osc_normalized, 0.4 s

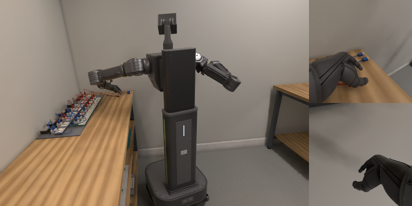R 344 -496 138, 51 -52 -68, 78 61 12, 17, tips 13 19 104, 13 60 105, 5 36 62, -8 34 55, -18 33 50. L 516 285 44, -27 -63 -73, -92 40 0, 14, tips 12 -21 105, 13 -58 106, 5 -36 62, -8 -34 55, -18 -33 50. Base. Camera -1099 488 526, 89 -29 -36, -33 -94 -6

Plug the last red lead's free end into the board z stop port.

[0.002, 0.001, 0.000, 0.000, 0.000, 0.000, 0.60, 0.000, 0.000, 0.000, 0.000, 0.000, 0.000, 0.000, 0.000, 0.000, 0.000, 0.000, 0.000, 0.000, 0.000, 0.000, 0.117, 0.186, 0.004, 0.131, -0.076, -0.370, 0.65, 0.000, 0.000, 0.000, 0.000, 0.000, 0.000, 0.000, 0.000, 0.000, 0.000, 0.000, 0.000, 0.000, 0.000, 0.000, 0.000, 0.000, 0.000]
